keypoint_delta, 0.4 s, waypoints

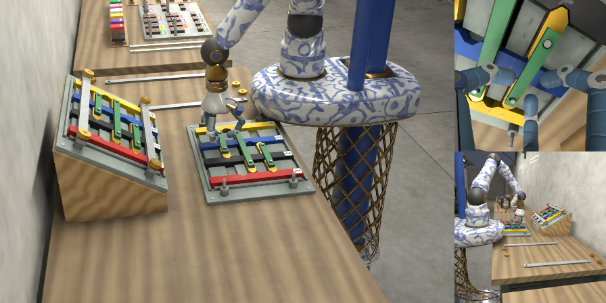R -21 738 1335, 5 100 -2, -99 4 -15, 30, tips 0 -27 133, 18 11 132, -18 12 132. Base. Camera 784, 0 51 86, 100 0 0

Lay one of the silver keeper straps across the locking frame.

R501494499495501500504501502t500504500i500500499m499499500 B500500500
